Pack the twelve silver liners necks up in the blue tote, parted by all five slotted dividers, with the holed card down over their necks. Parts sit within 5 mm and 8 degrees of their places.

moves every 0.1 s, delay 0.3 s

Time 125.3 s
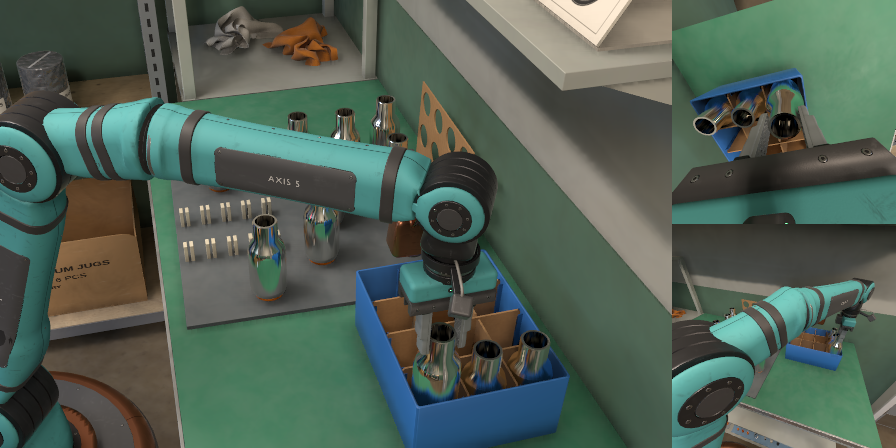C536 R533693434500600500403500475039

R499503501
hold
hold
hold
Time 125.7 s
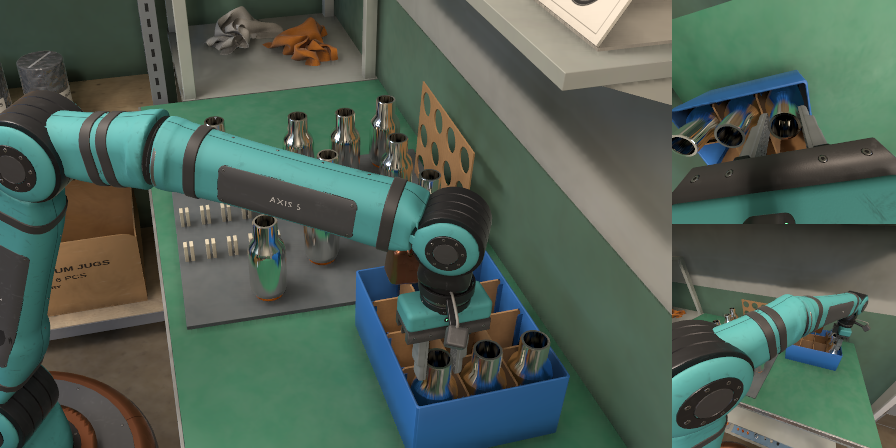C536 R533703434500600500403500475039

hold
hold
hold
R499485500
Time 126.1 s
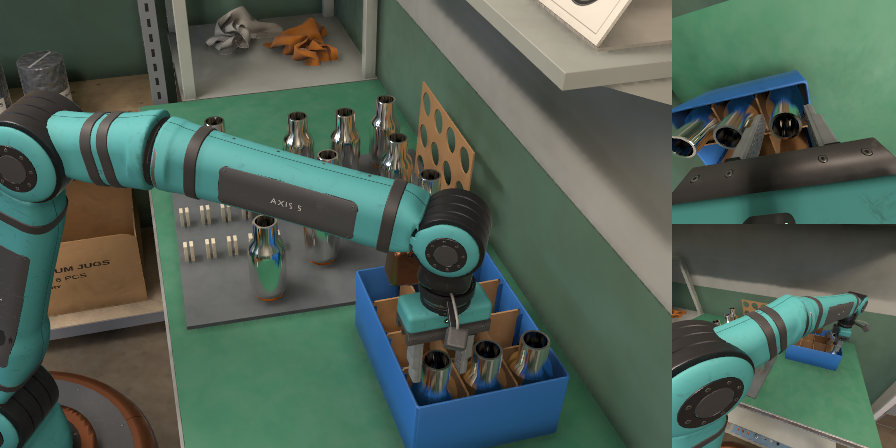C536 R533703434500600500403500475054

R499472503
R500461514
R502458529
R504457551
R505458568
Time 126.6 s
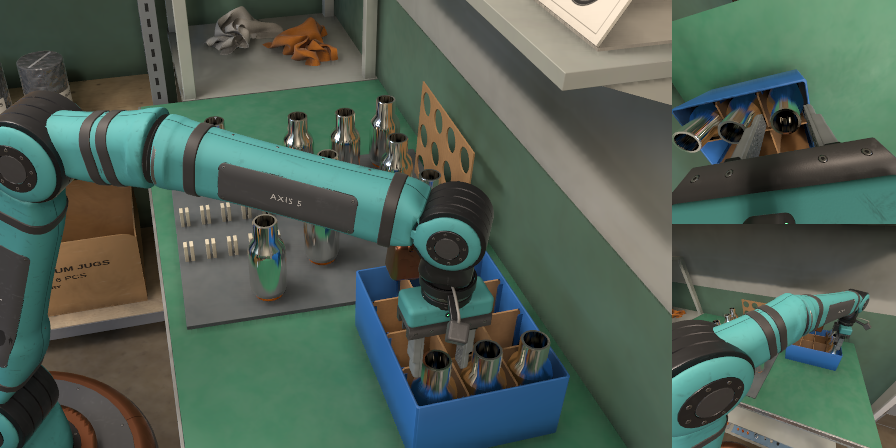C536 R533699434500600500403500475054

R504464583
R502472591
R499483595
R498492598
